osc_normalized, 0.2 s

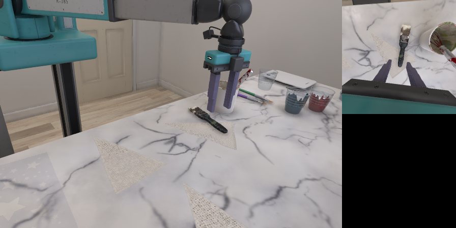R 706 331 83, 0 0 -100, 20 98 0, 54. Camera 1081 -229 394, -64 61 -47, 66 75 7

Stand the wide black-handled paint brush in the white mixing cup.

[-0.002, 0.015, -0.047, 0.000, 0.000, 0.000, 0.16]
